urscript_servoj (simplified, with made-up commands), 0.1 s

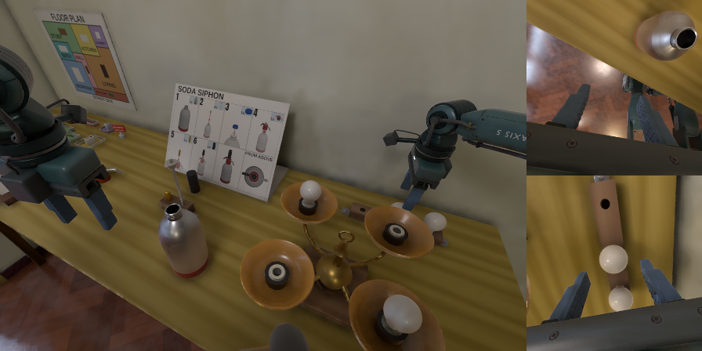R joints 97 42 -109 69 -79 77 -49, 569 -314 119, 1 1 -100, 96 -29 0, 67. L joints 122 75 -106 128 -75 97 -133, 332 302 247, 0 0 -100, -9 -100 0, 62. Torso joints 350. Base. Camera 115 7 528, 77 7 -63, 9 -100 0
right: servoj([1.6866, 0.7329, -1.9082, 1.2018, -1.3870, 1.3513, -0.8465])
right: rq_move(100)
left: servoj([2.1335, 1.3171, -1.8476, 2.2342, -1.3016, 1.6994, -2.3172])
left: rq_move(111)
set_torso([0.350])
set_base([0.000, 0.000, 0.0000])

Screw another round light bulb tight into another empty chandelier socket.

right: servoj([1.6758, 0.7338, -1.9139, 1.2084, -1.4013, 1.3336, -0.8436])
set_base([0.000, 0.000, 0.0001])
